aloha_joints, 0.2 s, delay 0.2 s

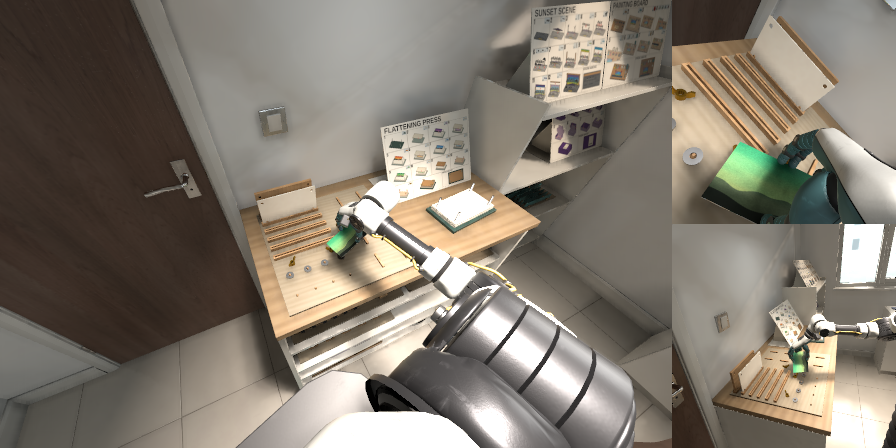R joints 0 44 102 37 -65 11, 447 -446 89, -5 -2 -100, 100 -3 -5, 60, tips 15 11 124, 24 84 126, 6 88 125, -10 42 57, -22 41 52. Torso joints 424. Base. Head -40 46. Camera 54 -58 707, 53 -44 -72, -64 -77 0
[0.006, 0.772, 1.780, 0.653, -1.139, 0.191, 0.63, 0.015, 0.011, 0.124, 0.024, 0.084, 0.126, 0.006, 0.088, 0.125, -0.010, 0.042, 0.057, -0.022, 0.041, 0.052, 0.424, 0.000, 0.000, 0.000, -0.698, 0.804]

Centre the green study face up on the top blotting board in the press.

[0.257, 0.862, 1.389, 0.979, -1.083, -0.246, 0.47, 0.015, 0.015, 0.124, 0.024, 0.083, 0.126, 0.006, 0.085, 0.125, -0.011, 0.042, 0.057, -0.021, 0.041, 0.052, 0.424, 0.000, 0.000, 0.000, -0.698, 0.804]
